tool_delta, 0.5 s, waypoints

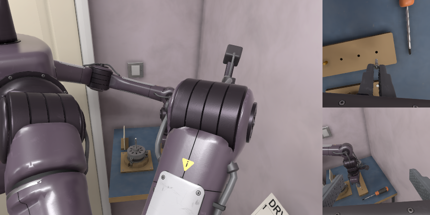R 128 203 470, 20 33 92, 98 3 -22, 110. L 40 625 834, 1 100 0, -15 0 -99, 8. Base. Camera 707, 1 42 91, 100 -1 0

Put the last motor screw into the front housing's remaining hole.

R500500500 L423510474500500431498 B500500500
